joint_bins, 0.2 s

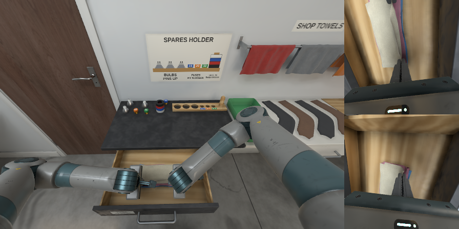R joints 75 12 -125 124 -142 81 37, 414 -25 709, 33 1 -94, -94 -2 -33, 3. L joints 48 41 -96 133 25 -91 6, 409 161 709, 33 0 -94, -94 -2 -33, 3. Torso joints 702. Base. Head 0 42. Camera 138 1 1434, 74 0 -67, 0 -100 0

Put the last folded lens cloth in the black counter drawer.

127 128 128 128 126 129 129 8 128 128 128 128 128 128 128 8 128 128 128 128 128 128
